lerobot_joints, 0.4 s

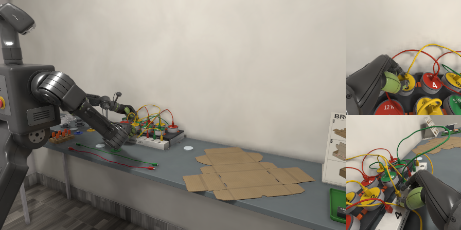R joints 40 16 -70 90 -24 -100 155, 566 -116 861, 81 6 -59, 16 -98 12, 9, tips 15 30 125, 15 64 125, 6 44 74, -10 40 66, -22 39 59. L joints 70 9 -88 44 54 -17 81, 726 -20 893, 22 -68 -70, -97 -21 -9, 0, tips 16 -37 124, 16 -58 125, 6 -44 65, -10 -41 59, -21 -40 54. Torso joints 431. Base. Camera -522 -1027 1339, 83 49 -26, 51 -86 0
{"right_j1.pos": 39.8, "right_j2.pos": 15.9, "right_j3.pos": -70.4, "right_j4.pos": 89.8, "right_j5.pos": -24.1, "right_j6.pos": -100.4, "right_j7.pos": 154.7, "right_grip.pos": 9, "right_thumb_x.pos": 14.7, "right_thumb_y.pos": 29.9, "right_thumb_z.pos": 124.8, "right_index_x.pos": 15.4, "right_index_y.pos": 64.1, "right_index_z.pos": 125.5, "right_middle_x.pos": 6.2, "right_middle_y.pos": 43.5, "right_middle_z.pos": 74.0, "right_ring_x.pos": -9.9, "right_ring_y.pos": 40.1, "right_ring_z.pos": 65.6, "right_little_x.pos": -21.5, "right_little_y.pos": 39.2, "right_little_z.pos": 59.3, "left_j1.pos": 70.5, "left_j2.pos": 9.3, "left_j3.pos": -88.4, "left_j4.pos": 43.9, "left_j5.pos": 54.5, "left_j6.pos": -16.9, "left_j7.pos": 80.6, "left_grip.pos": 0, "left_thumb_x.pos": 15.9, "left_thumb_y.pos": -36.6, "left_thumb_z.pos": 123.7, "left_index_x.pos": 15.8, "left_index_y.pos": -58.2, "left_index_z.pos": 125.2, "left_middle_x.pos": 6.1, "left_middle_y.pos": -44.2, "left_middle_z.pos": 64.8, "left_ring_x.pos": -10.1, "left_ring_y.pos": -41.1, "left_ring_z.pos": 58.6, "left_little_x.pos": -21.1, "left_little_y.pos": -40.4, "left_little_z.pos": 53.7, "t1.pos": 431.1, "forward.pos": 0.0, "left.pos": 0.0, "turn_left.pos": 0.0}

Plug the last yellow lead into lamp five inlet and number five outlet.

{"right_j1.pos": 38.5, "right_j2.pos": 15.9, "right_j3.pos": -65.8, "right_j4.pos": 103.1, "right_j5.pos": -27.3, "right_j6.pos": -108.4, "right_j7.pos": 131.2, "right_grip.pos": 9, "right_thumb_x.pos": 14.5, "right_thumb_y.pos": 29.7, "right_thumb_z.pos": 124.8, "right_index_x.pos": 15.3, "right_index_y.pos": 63.8, "right_index_z.pos": 125.4, "right_middle_x.pos": 6.0, "right_middle_y.pos": 43.9, "right_middle_z.pos": 74.0, "right_ring_x.pos": -10.0, "right_ring_y.pos": 40.8, "right_ring_z.pos": 64.9, "right_little_x.pos": -21.1, "right_little_y.pos": 39.3, "right_little_z.pos": 59.4, "left_j1.pos": 71.4, "left_j2.pos": 12.5, "left_j3.pos": -87.4, "left_j4.pos": 49.5, "left_j5.pos": 51.2, "left_j6.pos": -19.8, "left_j7.pos": 83.6, "left_grip.pos": 12, "left_thumb_x.pos": 14.9, "left_thumb_y.pos": -28.5, "left_thumb_z.pos": 124.7, "left_index_x.pos": 14.8, "left_index_y.pos": -64.9, "left_index_z.pos": 125.2, "left_middle_x.pos": 6.1, "left_middle_y.pos": -43.9, "left_middle_z.pos": 70.8, "left_ring_x.pos": -10.1, "left_ring_y.pos": -40.7, "left_ring_z.pos": 63.7, "left_little_x.pos": -20.7, "left_little_y.pos": -39.1, "left_little_z.pos": 59.1, "t1.pos": 431.7, "forward.pos": 0.0, "left.pos": -0.2, "turn_left.pos": 0.0}
